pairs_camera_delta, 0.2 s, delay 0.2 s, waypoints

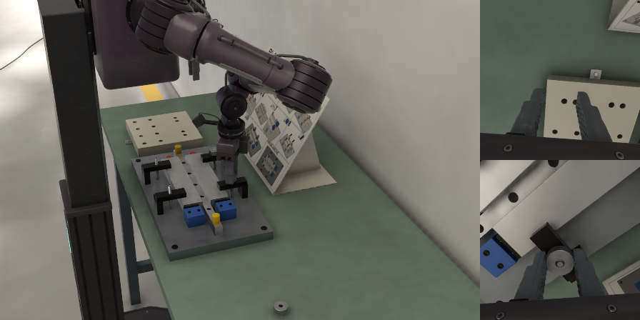R -22 40 1657, 0 86 50, 24 -49 84, 29. L -146 -275 2047, 0 86 50, 33 47 -82, 36. Base. Camera 963, 0 -86 -50

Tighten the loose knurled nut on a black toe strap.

R: position x=+0 y=+0 z=+0 rotation rx=-0.1 ry=+45.4 rz=+26.6 grip=-29 | L: position x=+0 y=+0 z=+0 rotation rx=+0.4 ry=+0.3 rz=+0.2 | base forward=+0 left=+0 turn_left=+0.0
